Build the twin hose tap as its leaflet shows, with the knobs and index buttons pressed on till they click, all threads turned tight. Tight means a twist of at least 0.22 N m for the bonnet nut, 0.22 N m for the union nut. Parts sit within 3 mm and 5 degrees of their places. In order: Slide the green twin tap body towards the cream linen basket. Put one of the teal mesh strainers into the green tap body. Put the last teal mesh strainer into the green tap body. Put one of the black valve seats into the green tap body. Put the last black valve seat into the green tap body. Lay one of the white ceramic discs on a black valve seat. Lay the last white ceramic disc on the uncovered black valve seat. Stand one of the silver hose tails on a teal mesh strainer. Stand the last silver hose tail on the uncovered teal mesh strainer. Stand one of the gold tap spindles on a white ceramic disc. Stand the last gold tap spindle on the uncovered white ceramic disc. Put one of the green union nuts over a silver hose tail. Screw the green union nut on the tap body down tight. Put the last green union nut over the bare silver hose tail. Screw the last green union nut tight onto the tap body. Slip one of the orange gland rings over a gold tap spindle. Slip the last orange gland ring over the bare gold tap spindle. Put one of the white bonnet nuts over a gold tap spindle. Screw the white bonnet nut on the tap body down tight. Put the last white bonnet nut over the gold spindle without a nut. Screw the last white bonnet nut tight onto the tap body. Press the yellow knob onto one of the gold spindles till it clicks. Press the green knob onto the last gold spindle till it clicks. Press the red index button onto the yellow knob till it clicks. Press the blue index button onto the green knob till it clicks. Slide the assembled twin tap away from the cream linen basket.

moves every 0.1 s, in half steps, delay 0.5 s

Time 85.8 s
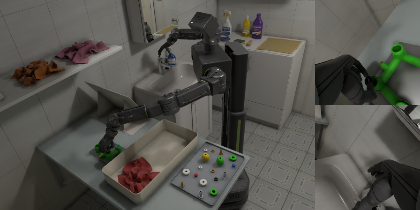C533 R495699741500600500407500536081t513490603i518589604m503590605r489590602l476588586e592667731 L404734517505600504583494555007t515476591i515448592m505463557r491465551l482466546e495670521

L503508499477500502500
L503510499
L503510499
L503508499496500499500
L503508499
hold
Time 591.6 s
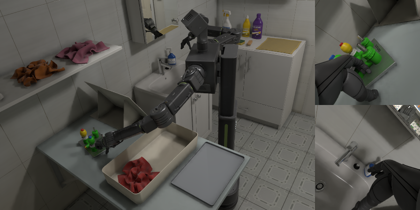C533 R540699763500600500428500569081t513490603i518589604m503590605r489590602l476588586e625666717 L393746533479598507569520431042t513486604i520436605m505425605r492466555l482467550e484679510

L476510548
L473512556i501495500m502493502
L469512561i501492501m502491503
L467514565i502486502m502487505
L468516557499502496500i502485502m502486505r500499501
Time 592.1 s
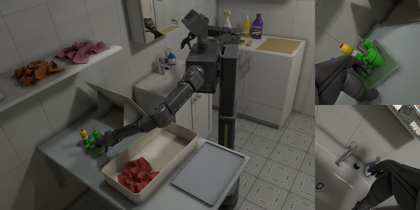C533 R540699763500600500427500569081t513490603i518589604m503590605r489590602l476588586e624666717 L392745535478597507570520431036t513486604i520436605m505438605r492466555l482467550e483679511

L474514546i502483502m502484505
L483516533i502482502m502482505
L487514524i502483502m502481505
Li502482502m502480504
Li502482501m502479504
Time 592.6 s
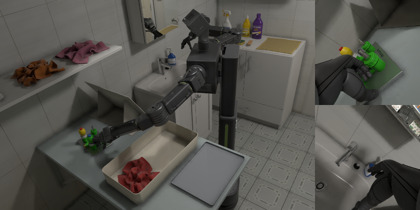C533 R541699763499600500427500569081t513490603i518589604m503590605r489590602l476588586e624665717 L387744543478597507570521431025t513486604i519447603m505448601r492467555l482467550e478679516

Li502480501m502477504
Li502479501m502476504
L488514520i502479500m502475503
L485516524m501476502
L480516529m501477501
